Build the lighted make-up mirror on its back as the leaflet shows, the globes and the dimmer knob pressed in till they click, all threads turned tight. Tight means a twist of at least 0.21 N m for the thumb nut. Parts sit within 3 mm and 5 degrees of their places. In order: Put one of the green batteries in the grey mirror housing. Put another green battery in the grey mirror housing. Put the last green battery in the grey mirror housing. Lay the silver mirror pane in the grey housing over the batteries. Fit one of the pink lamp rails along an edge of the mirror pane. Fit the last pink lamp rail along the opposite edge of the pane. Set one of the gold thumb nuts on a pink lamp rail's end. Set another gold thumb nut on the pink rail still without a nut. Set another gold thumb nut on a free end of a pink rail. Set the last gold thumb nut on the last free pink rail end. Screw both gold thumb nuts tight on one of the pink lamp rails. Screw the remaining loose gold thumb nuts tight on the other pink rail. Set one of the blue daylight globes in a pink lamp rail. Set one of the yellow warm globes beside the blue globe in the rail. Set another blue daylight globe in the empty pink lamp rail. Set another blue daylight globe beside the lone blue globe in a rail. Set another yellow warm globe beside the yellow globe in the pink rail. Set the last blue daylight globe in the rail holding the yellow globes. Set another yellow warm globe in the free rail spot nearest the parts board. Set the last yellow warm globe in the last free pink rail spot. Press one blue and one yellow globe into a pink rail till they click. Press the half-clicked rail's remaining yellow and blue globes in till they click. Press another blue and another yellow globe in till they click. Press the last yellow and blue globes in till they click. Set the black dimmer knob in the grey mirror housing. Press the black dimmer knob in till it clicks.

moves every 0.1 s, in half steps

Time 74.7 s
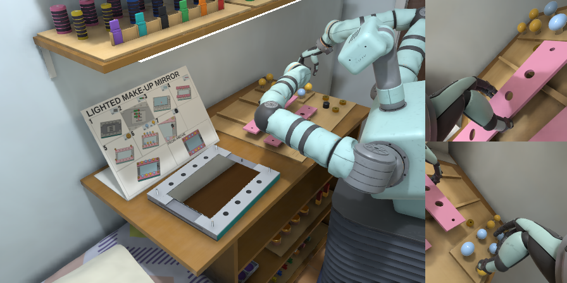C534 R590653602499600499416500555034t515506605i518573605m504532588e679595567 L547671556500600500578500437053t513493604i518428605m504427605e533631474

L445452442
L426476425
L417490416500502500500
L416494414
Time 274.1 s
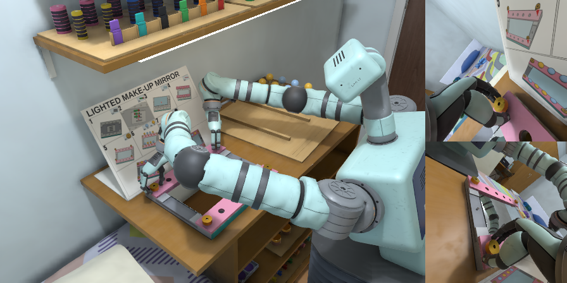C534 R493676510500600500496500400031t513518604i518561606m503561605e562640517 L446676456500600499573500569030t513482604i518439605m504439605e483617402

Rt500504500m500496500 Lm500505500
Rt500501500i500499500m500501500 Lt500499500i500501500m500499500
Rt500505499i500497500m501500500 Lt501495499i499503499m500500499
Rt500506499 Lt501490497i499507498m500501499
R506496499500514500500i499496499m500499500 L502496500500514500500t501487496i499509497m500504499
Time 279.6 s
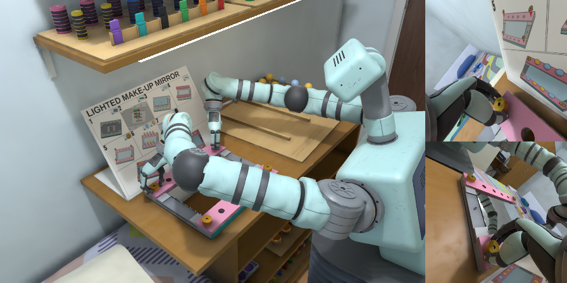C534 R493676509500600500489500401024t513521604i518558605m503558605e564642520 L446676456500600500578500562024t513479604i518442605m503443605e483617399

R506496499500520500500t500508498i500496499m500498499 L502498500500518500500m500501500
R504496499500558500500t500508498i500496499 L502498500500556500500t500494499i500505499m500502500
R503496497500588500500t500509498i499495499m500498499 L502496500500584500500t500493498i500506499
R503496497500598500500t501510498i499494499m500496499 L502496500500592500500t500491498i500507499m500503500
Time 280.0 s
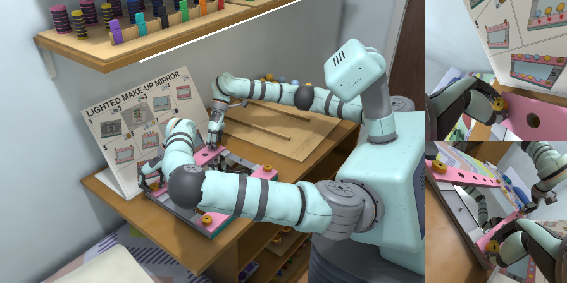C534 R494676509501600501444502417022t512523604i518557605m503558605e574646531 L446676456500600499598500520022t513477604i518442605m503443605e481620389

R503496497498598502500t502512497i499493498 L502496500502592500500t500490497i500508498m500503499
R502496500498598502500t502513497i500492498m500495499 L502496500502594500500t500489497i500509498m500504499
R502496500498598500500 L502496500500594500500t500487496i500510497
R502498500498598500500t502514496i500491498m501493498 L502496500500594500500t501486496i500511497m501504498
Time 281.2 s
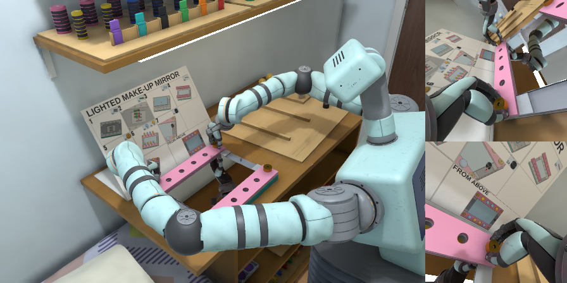C534 R493676509501600500461500592020t510523604i519556605m504557605e568627525 L445676456500600501474501404020t514477604i517443605m504445604e480636374

Lt498487496i500510497m500503499
Rt508515496 Lt497489497i500509498m500502500
Lt497487497
R504496501498498500500t505508498i499495499m500496499 L506496501498498500500t499492498i500505499m500501500
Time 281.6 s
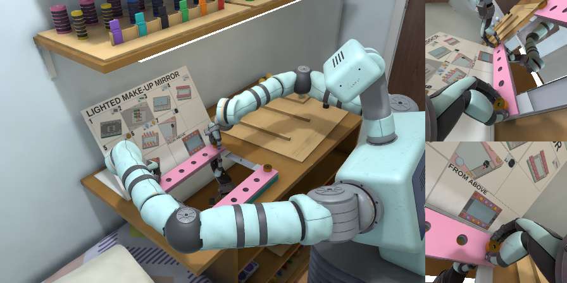C534 R493676509501600500462500593021t511523604i519556605m504557605e567626524 L445676456500600501472501404021t514478604i517443605m503445605e479636376

R504496501498496500500t500501500i500499500m500499500 L506496501498494500500t500499500i500501500m500500499
R506496501500478500500t499499500i500501500m500501500 L504496501500482500500t501501500i500499500m500499500
R506496501500448500500t499499500i500502500m500502500 L504496499500464500500t501501500i500498500m500498500
R507496503498424500500t499498500i500502500m500503500 L506496499500448500500t501501500i500497500m500498500
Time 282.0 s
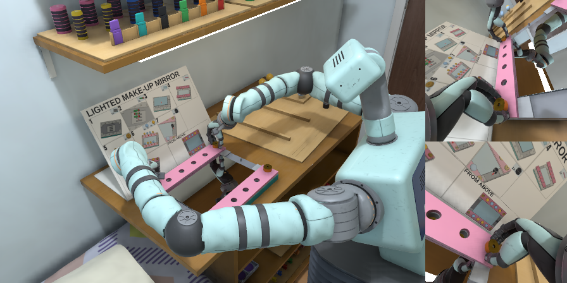C534 R493676509501600500439500579025t510521604i519559605m504558605e571629528 L445676456500600500492500400025t514480605i517442605m503444605e480634372

R507498503498412500500t499498500i500502500m500503500 L506496501500440502500t501502500i500497500m500497500
R504496501500426502500t500497500i500503500 L504496501500450502500m500497500
R502496502500462502500 L502496500500474500500
Lt500501500
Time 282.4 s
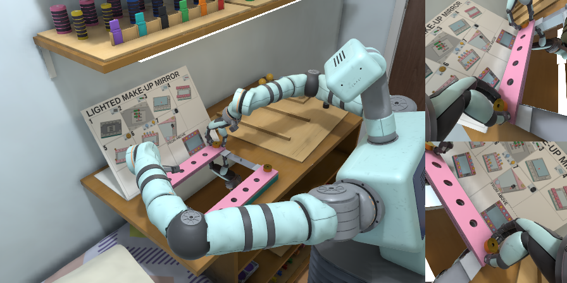C534 R494676510501600501412500547030t510519604i519562605m504561605e579636536 L446676456500600500522500402029t515482605i517439605m503441605e481631367

Rt501498500i499500500 Lt499501500m500499500
Rt502499500 L504496501t498501500m500498500
Rt502499500
Rt502499500
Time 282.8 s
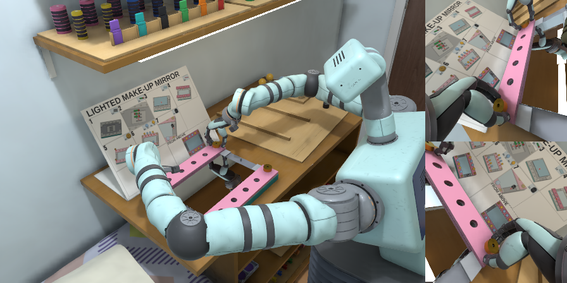C534 R493676509500600500412500547031t511518604i518562605m504561605e579636536 L446676456500600500521500402031t513482605i517439605m503439605e481631367

R502496500
R500496500
hold
hold
Rt500502500i500497500m499498500 Lt500497500i500503500m500501501
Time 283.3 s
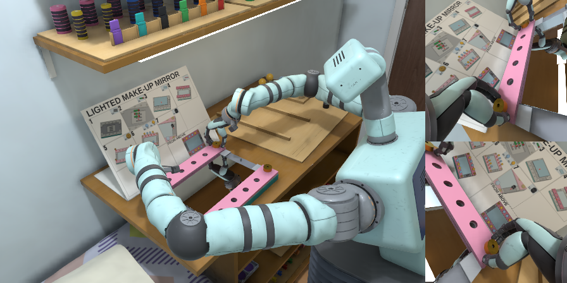C534 R493676509500600500412500547032t512517604i518561605m504561605e579636536 L446676456500600500521500402031t513483605i517439605m503439605e481631367

Rt500505500i500495500m499495500 Lt500494500i500505500m500504501
Ri500495500 Li500505500
Rt500504500i500494500m500495500 Lt500495500i500506500m500506500
Rt500504500i499500500m500496500 Lt500497499i500502499m500502499
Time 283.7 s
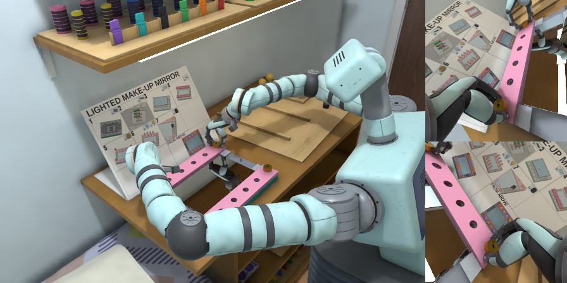C534 R493676509500600500412500547024t512521604i518558606m503556605e579636536 L446676456500600500521500402023t513479605i517443606m503443606e481631367

Rt501506499i499495499m500498499 Lt500489497i500507498m500503498
Rt501514496i499489497m500497498 Lt501481494i500512496m500505498
Rt501515496i500488497m501496498 Lt502477493i500514496m500506498
R504498501500502500500t501513496 L502496500500502500500
R502496502500518500500t501514496i499488497m501495499 L502496500500520500500t502478493i499514496m501506498
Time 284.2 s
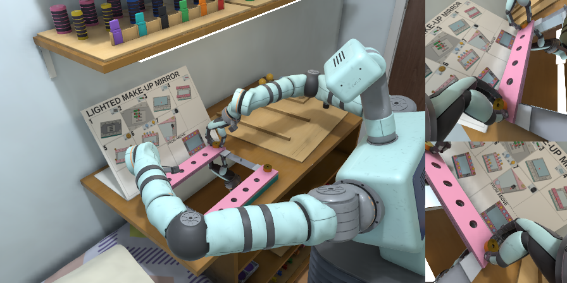C534 R493676510501600500413500549021t513523604i518557606m504555605e579636536 L446676456500600500518500402020t513477605i519444605m503444605e481631367

R502496500500538500500 L502496502500538500500i498514495
R502496500500548500500e473476473 L502496502500548500500
R504496501500550500500t504516496i499488496 L502496502500550500500
R504496501500550500500t506518495i499488496m500494498 L502496502500550502500
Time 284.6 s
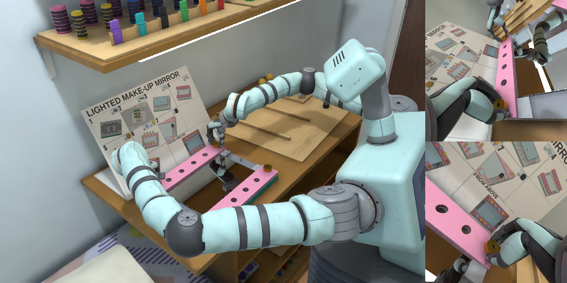C534 R493676510501600500436500577020t509523604i518556606m504554605e574631531 L445676456500600500483500402020t517477605i517444605m503446605e480635372

R504496499500548500500t507520494i499486495m500494497 L504496501500548502500t497479492m500504498
R504496499500530502500t509521493 L504496501500530500500
Ri499485495m500494498 L504496501500512500500
R502496498500502500500t511521493 Lt494479493m501504499
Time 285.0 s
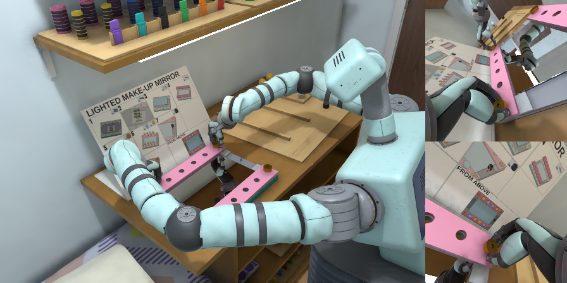C534 R493676510500600500451500587018t508524604i518555605m504553604e570628527 L446676456500600501464501407019t518477604i517445605m503446604e479637377

hold
hold
L502496502500520500500
Rt512521493m500496498 L502496502500538500500t494478492
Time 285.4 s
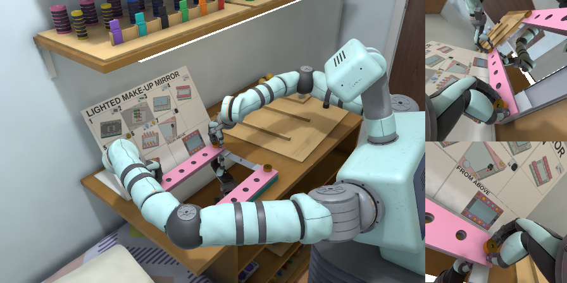C534 R493676510500600500451500587018t508524604i518556605m504553605e570628527 L446676456500600501458501409020t517477605i517445605m504445605e479637379

L502496502500526500500e497500540
hold
Rt513521493 Lt492478492i501514496
L502496502500502500500
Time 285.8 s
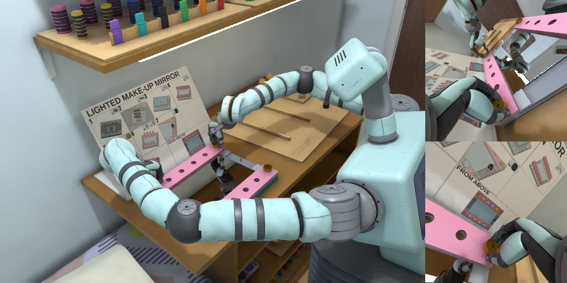C534 R493676510500600500451500587018t508523604i518556605m504553604e570628527 L446676456500600501448501414019t517477605i517445605m504445605e479637383

hold
L500496502
Rt514521493 Lt491478492i499511496
Rt511516495i499488496m500497499 Lt494484495i499509497m500503499
R500496498500496500500t504506499i500496499m500499500 L500496502498496500500t497494499i500503500m500501500
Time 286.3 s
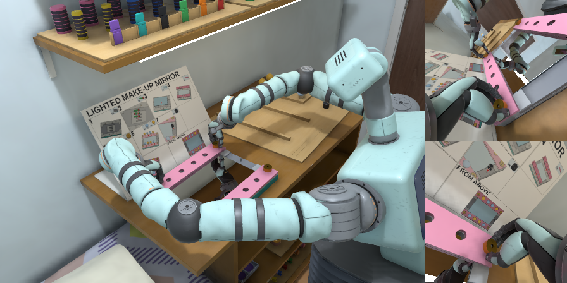C534 R494676510500600501451500587019t509523604i518556605m504553604e570628527 L446676456500600501448501415019t517477605i519446605m503445605e479637383

R500496498500490500500t499500500i500501500m500501500 L500496502498484500500t500501500i500499500m500499500
R500498498498472500500t500499500i500501500m500502500 L500496502498448500500t500501500i500499500m500499500
R500498498498454500500t500498500i500502500m500502500 L500498500498412500500t499501500i500498500m500498500
R502496500500442500500t501498500i500502500m500503500 L502496500500394502500t499501500i500498500m500497500
